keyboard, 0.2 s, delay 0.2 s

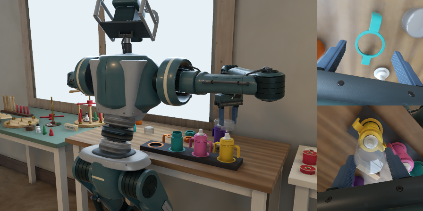R 292 295 1130, 0 100 1, -93 1 -36, 52. L -185 401 1645, 1 100 1, -66 1 -75, 82. Base. Camera 483, 0 19 98, 100 0 0

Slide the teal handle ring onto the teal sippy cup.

R> f17 s2 x5 L> f13
